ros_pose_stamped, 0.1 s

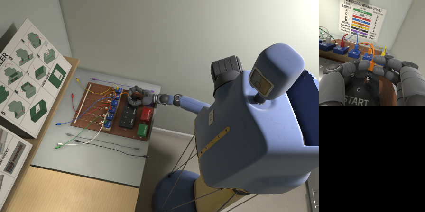R 502 -571 74, 97 -19 -13, -16 -96 21, 5, tips 0 -16 159, 15 12 160, -15 12 161. Base. Camera 511 478 1557, -13 -54 -83, -99 5 12
pose: {position: {x: 0.5022, y: -0.5708, z: 0.0743}, orientation: {x: 0.750, y: 0.007, z: 0.648, w: 0.133}}
gripper: {position: 0.0051}
thumb: {thumb_x: 0.0000, thumb_y: -0.0156, thumb_z: 0.1589}
index: {index_x: 0.0152, index_y: 0.0117, index_z: 0.1604}
middle: {middle_x: -0.0152, middle_y: 0.0123, middle_z: 0.1606}
base: {forward: 0.0000, left: 0.0000, turn_left: 0.000}

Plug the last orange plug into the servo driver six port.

pose: {position: {x: 0.5031, y: -0.5711, z: 0.0722}, orientation: {x: 0.750, y: 0.007, z: 0.648, w: 0.132}}
gripper: {position: 0.0000}
thumb: {thumb_x: 0.0000, thumb_y: -0.0100, thumb_z: 0.1559}
index: {index_x: 0.0152, index_y: 0.0077, index_z: 0.1584}
middle: {middle_x: -0.0152, middle_y: 0.0071, middle_z: 0.1583}
